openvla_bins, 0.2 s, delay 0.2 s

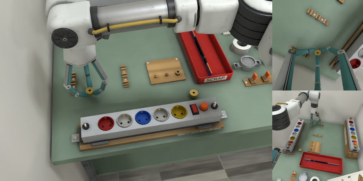R -133 0 765, 2 60 80, 17 79 -59, 18, tips 0 -15 198, 13 7 199, -14 8 199. Camera 645, -2 -59 -80

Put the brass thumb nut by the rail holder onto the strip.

129 139 98 127 80 65 4 128 128 128 128 128 128 129 128 127
